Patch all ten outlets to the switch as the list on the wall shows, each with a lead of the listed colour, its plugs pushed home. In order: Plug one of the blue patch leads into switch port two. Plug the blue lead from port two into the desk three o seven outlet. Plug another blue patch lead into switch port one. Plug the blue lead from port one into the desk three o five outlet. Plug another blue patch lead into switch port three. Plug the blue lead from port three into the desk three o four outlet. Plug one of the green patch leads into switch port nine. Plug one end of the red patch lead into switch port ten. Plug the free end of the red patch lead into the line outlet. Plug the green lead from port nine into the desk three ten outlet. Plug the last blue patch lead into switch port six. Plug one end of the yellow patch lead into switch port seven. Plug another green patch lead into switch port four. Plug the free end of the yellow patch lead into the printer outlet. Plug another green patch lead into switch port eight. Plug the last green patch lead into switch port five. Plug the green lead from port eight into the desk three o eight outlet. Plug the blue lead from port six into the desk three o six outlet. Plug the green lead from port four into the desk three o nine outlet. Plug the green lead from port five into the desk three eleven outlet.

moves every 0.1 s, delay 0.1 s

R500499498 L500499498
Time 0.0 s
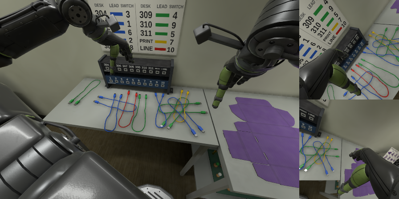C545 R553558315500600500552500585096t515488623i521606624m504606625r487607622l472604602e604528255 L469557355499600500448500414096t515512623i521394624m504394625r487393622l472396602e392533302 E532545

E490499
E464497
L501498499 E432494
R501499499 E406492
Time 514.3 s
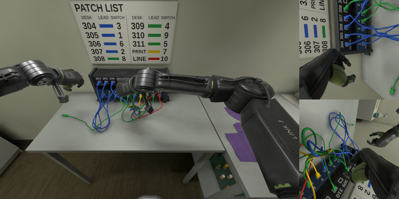C542 R473586365501558581402517489001t516536624i517559625m507545563r490543556l478542551e569554311 L396586366444572541440499420016t515475625i515432625m506456574r490460566l478461560e373542261 E500542

R503499524493505512500
R503506525495504509500 L502498499
R502512524497503506500
R501515522498502504500
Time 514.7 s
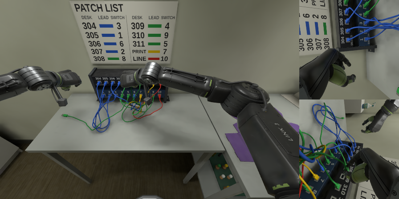C542 R474588376497566575400500496001t516536624i517559625m507545563r490543556l478542551e567559311 L394586367444571543439500420016t515475625i515432625m506456574r490460566l478461560e373542260 E500542

R500511516
hold
R502499500
hold
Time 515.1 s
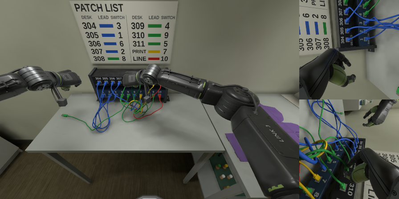C542 R473592382496567574400498497001t516536624i517559625m507545563r490543556l478542551e565561311 L394587367444571543440500420016t515475625i515432625m506456574r490460566l478461560e373542260 E500542

hold
R501499499
hold
L502498499
hold
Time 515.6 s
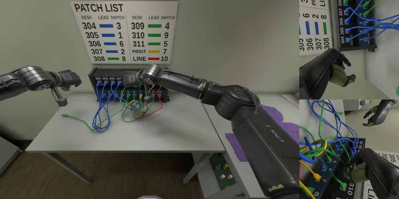C542 R474592382496567574400498497001t516536624i517559625m507545563r490543556l478542551e565561312 L394586367444571543440500420016t515475625i515432625m506456574r490460566l478461560e373542260 E500542

hold
hold
R501500501502500500500t503515495
R500501502504500500500
R500500503503500500500
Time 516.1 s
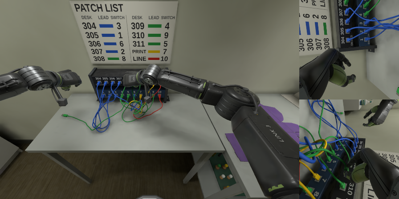C542 R474592383496565576400498497001t516536624i517559625m507545563r490543556l478542551e565562312 L394586367444571543440500420016t515475625i515432625m506456574r490460566l478461560e373542260 E500542

R501499503t502514495i502485494
R501499503
R501499502
R501499502i501486495
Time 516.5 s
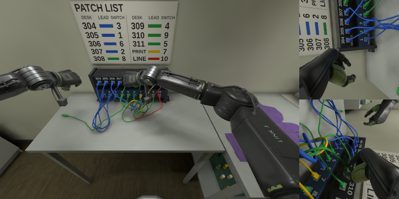C542 R473592384496564577400498497002t517535624i517559625m507545563r490543556l478542551e564562312 L394586367444571543440500420016t515475625i515432625m506456574r490460566l478461560e373542260 E500542

hold
hold
hold
R502499503t500516494i502485494
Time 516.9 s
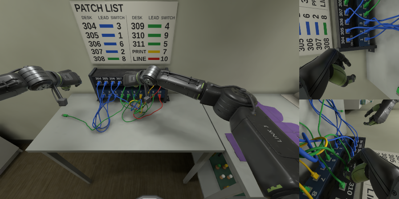C542 R473592384496564577400498497002t517535624i516559625m507545563r490543556l478542551e564562312 L394586367444571543439500420016t515475625i515432625m506456574r490460566l478461560e373542261 E500542

R503499505t501517494i503484494
R503499506
R503499507 L501499500
hold
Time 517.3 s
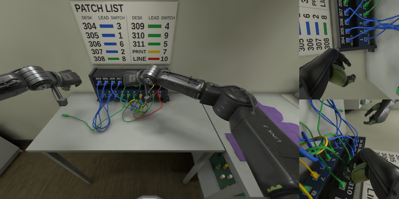C542 R473592386496564577400498497001t518536624i518559625m507545563r490543556l478542551e563562312 L394586367444571543440500420016t515475625i515432625m506456574r490460566l478461560e373542261 E500542

hold
Rt499516494
hold
hold
R502499500t499512496i501487495
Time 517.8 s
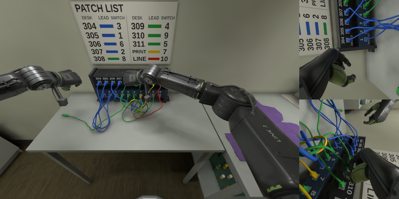C542 R473592386496564577400498497001t518536624i518559625m507545563r490543556l478542551e563562312 L394586367444571543440500420016t515475625i515432625m506456574r490460566l478461560e373542261 E500542

R502498498t500504499i500496499
R501498498t500499500i500501500
R501498498t501499500i500502500
R501499496
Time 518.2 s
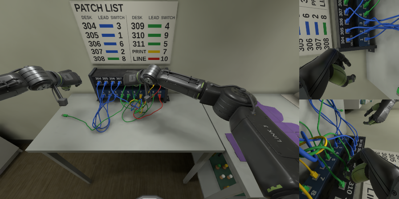C542 R474592385496564577400498497004t518534624i517561625m507545563r490543556l478542551e564562312 L394586367444571543440500420016t515475625i515432625m506456574r490460566l478461560e373542260 E500542

R501500493500501499500
R500500491
R500500492500501499500e500497500
R501500494i500499500
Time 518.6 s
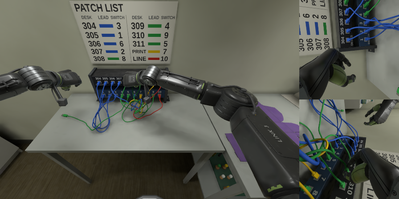C542 R473592383498564577400499498005t518534624i517561625m507545563r490543556l478542551e564561312 L394586367444571543440500420016t515475625i515432625m506456574r490460566l478461560e373542260 E500542

Rt499499500m500499503r500499502l500499501
Rt498498500i499500500m500499506r500500504l501497503
Ri498501500r500499504l500499504
Rt498503500i499497500m500499509r500498509l501498508
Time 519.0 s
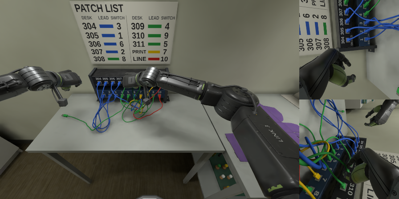C542 R474593382498564577400499498005t517533624i517561625m507544567r490543558l478540553e565561312 L394587367444571543440500420016t515475625i515432625m506456574r490460566l478461560e373542260 E500542

hold
hold
Rt499504500i500497500
Ri500497500
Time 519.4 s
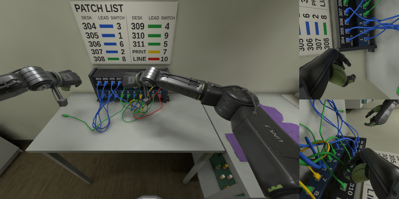C542 R474593382498564577400499498000t515536624i516558625m507543574r490541566l479539560e565561312 L394587367444571543440500420016t515475625i515432625m506456574r490460566l478461560e373542260 E500542

Rt500499500i500497500
Rt499500500i500499500
Rt501508498i501493498m500500499r500500499l500501499
Rt501514496i502489496m500500497r500500497l501500497
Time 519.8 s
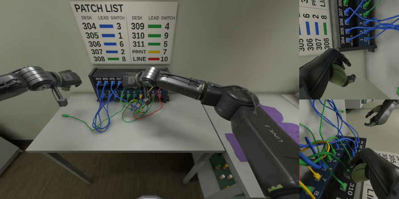C542 R474593382498564577400499498000t515536624i516556625m507543574r490541566l479539560e565561312 L394587367444571543440500420016t515475625i515432625m506456574r490460566l478461560e373542260 E500542

Rt501511497i501492497
Rt501511497i502491497m500500497r500500497l501500497
Rm500500497r500500497l501500497
Rm500500497
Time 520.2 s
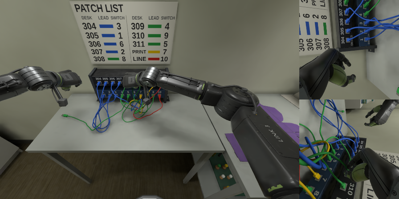C542 R474593382498564577400499498000t516538624i517556625m507543570r490541563l479539556e565561312 L394587367444571543440500420016t515475625i515432625m506456574r490460566l478461560e373542260 E500542

Ri501490496m500500497r500500497l500500498
Rm500500497r500500497l500500498
R501499500t500513495i501488495m500500497
R500499503501499499500t501518493i503482493m500500497r500501497l500501498
R500499506t502521491i504480491m500500497
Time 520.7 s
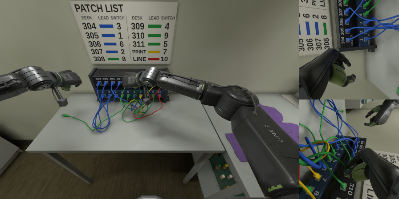C542 R473593382498564577400500498000t516539624i516555625m507544566r490540559l479539553e564561312 L394587367444571543440500420016t515475625i515432625m506456574r490460566l478461560e373542261 E500542

R501499508t502525489i504476489
R502499510t502529486i505472486m500501498r499501499l500501499
R503499511t502532484i506469483
R504499512t502535481i506466480r500501499l500501499
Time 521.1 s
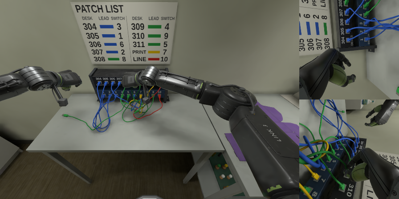C542 R473593384498564577400500497000t519540624i517554625m507544563r490542557l479540552e562561313 L394586367444571543440500420016t515475625i515432625m506456574r490460566l478461560e373542262 E500542

R504499511t502538478i507464477r500501499l500501499
R504499511t502536479i507466478
Rt501532483i506470482
Rt500527487i504475486m500500501l500500501
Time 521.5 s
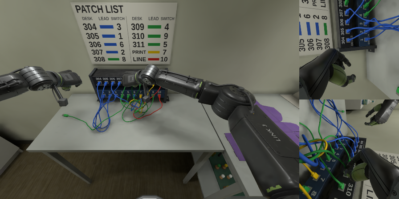C542 R473592385498564576400500497000t519540624i517553625m507545563r490543556l478542551e562561313 L394586368444570543439500420016t515475625i515432625m506456574r490460566l478461560e373542262 E500542

Rt499522490i503479490r500500501
Rt499517493i503484493m500500502r500500502l501499502
Rt498511496i501490496m500499503r500499503l501499502
Rt496506498i497495498m500499504r500499503l501499503
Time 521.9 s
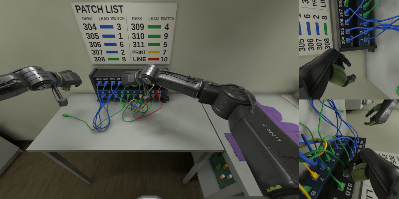C542 R473592386498564577400500497000t522540624i524554626m507545565r490542558l478541552e562560313 L394586367444571543440500420016t515475625i515432625m506456574r490460566l478461560e373542262 E500542

Rl500500502 L499502501500499500500
R502501504t494501500i497498499m500500503r500500502l500500502 L491515499500494500500
R501498501t495493500i498508500m499500505r500499504 L482530498500489500500
R501498501t496487501i498515501m499500506r500499505l500500502 L478539496500486500500
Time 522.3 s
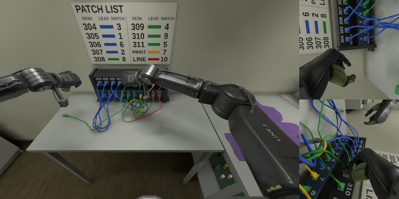C542 R473592384498564577400500497000t519538624i517553624m507544570r490541561l478540555e562560313 L390593366440571538447500415016t515475625i515432625m506456574r490460566l478461560e373544262 E500542

Rt496487500i498516501l501498503 L476540494500486500500
R501499500500500500500t496488500i499512501m500500502l501498503 L475541493500486500500
R502496496t496492500i499504500r500500501l501499503 L475540493500486500500e503512509
R506485482500502500500t499498500r500500501 L476540493500487500500e504510510
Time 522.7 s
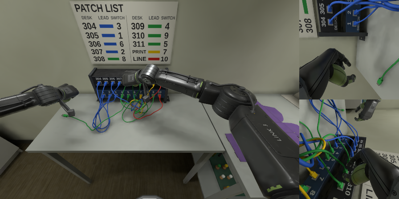C542 R473591384498564577400500497017t515524624i515569625m506544574r490540565l479539558e563560312 L378612362433571523467500406016t515475625i515432625m506456574r490460566l478461560e373550263 E500542

R514476471500504500500t500501500i500499500 L478538494501489500500
R529482476499505500500t501503500 L482534497500492500500
R544493488499506500500e537494492 L487528500500495500500
R551499496498507501500 L494516501
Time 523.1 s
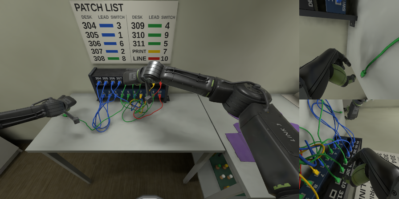C542 R482584376503564576400500503016t515525624i515568625m506544574r490540566l479539559e577556310 L370626361431571515479500402016t515475625i515432625m506456574r490460566l478461560e375555267 E500542

R552500497498507501500
R551500496499506500500
R551499495499506500500
R551499495498506500500
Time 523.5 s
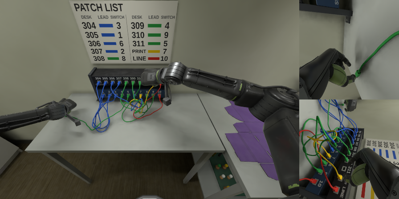C542 R508584374511566574401500514015t515526624i515568625m506544574r490540566l479539559e593557302 L368629361431571515480500402016t515475625i515432625m506456574r490460566l478461560e375556268 E500542

R551500496498507500500
R551500497499507500500e530497478
R550500497499506500500
R551499496499506500500
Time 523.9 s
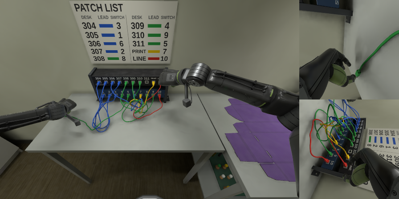C542 R527585373517567572403500523015t515526624i515568625m506544574r490540566l479539559e607557293 L368629361431571515480501402016t515475625i515432625m506456574r490460566l478461560e375556268 E500542

R551500496499507500500
R551500496499507500500
R550500496498506500500
R550499496499506500500
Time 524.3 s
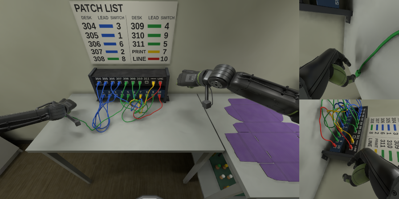C542 R550586372524569569405500532015t515526624i515568625m506544574r490540566l479539559e618557281 L368629361431571515480500402016t515475625i515432625m506456574r490460566l478461560e375556268 E500542

R550499497499507500500
R548500497499508501500e515496478
R542500497499507501500
R525499498499504500500
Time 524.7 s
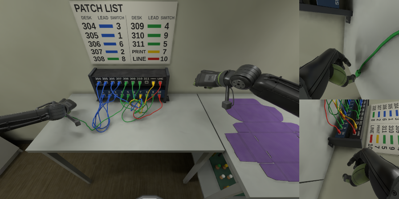C542 R571586371530570565410500543015t515526624i515568625m506544574r490540566l479539559e625556271 L368629361431571515480500402016t515475625i515432625m506456574r490460566l478461560e375556268 E500542

hold
R500500499
hold
R500499499
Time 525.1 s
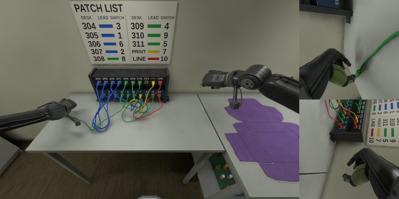C542 R575586371532570564410500544015t515526624i515568625m506544574r490540566l479539559e625556270 L368629361431571515480500402016t515475625i515432625m506456574r490460566l478461560e375556268 E500542

hold
L497502498500499500500
L491507496500497500500
L490511496500497501500
L493513498
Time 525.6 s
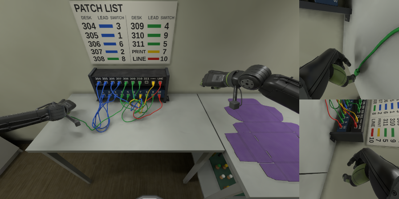C542 R575586371532570564410500544015t515526624i515568625m506544574r490540566l479539559e625556270 L365632360430570512483500402016t515475625i515432625m506456574r490460566l478461560e375557268 E500542

L497510499
L499504499
hold
Lt501499500
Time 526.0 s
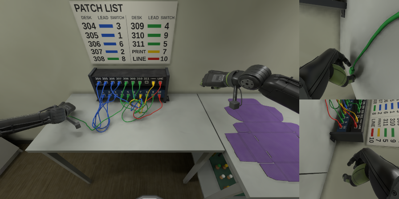C542 R575586371532570564410500544015t515526624i515568625m506544574r490540566l479539559e625556270 L364635360430570512483500401016t514475625i515432625m506456574r490460566l478461560e375559269 E500542

hold
Lt501494500i500505500
hold
Lt501494500i500505500
Lt501495500i501506500
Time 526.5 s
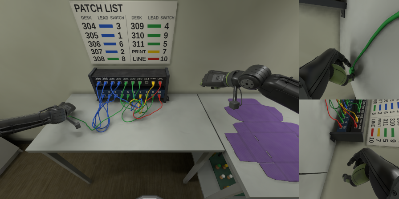C542 R575586371532570564410500544015t515526624i515568625m506544574r490540566l479539559e625556270 L364635360430570512483500401009t514470625i515435626m506456574r490460566l478461560e375559269 E500542

Lt501495500i501506500
Lt501495500i501507500
L500500499499500499500t501495500i501508500
Lt500494499i501508499
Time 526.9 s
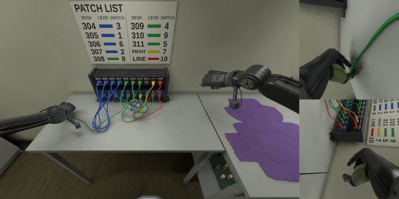C542 R575586371532570564410500544015t515526624i515568625m506544574r490540566l479539559e625556270 L364635360430570512483500402003t515466625i515439627m506456574r490460566l478461560e375559269 E500542

Lt501493498i502509497l500500499
Lt502486495i503515494m500500497r500500497l501500498
Lt502481492i504521491l501500497
Lm500500497r500500497
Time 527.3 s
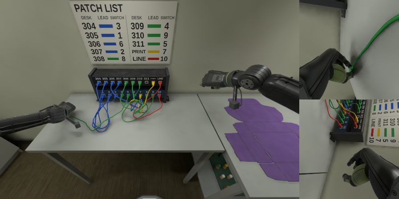C542 R575586371532570564410500544015t515526624i515568625m506544574r490540566l479539559e625556270 L364635360430571512483500401001t515464624i516440626m506456572r490460564l479461558e375559269 E500542

Lt502481493m500500497r500500497l501499497
Li503521492m500500497r500500497
Lm500500497l501500498
Lm500500497r500500497l500500498
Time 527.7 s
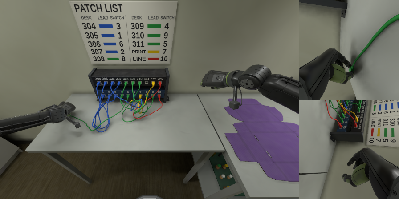C542 R575586371532570564410500544015t515526624i515568625m506544574r490540566l479539559e625556270 L364635360430571512483500401000t515464624i516441626m506456568r490460560l480461555e375559269 E500542

hold
L504490497500502500500m500500497r500499497l500500498
L513471496500505500500
L523458497500508500500t502487496i503515495m500500497l500499498
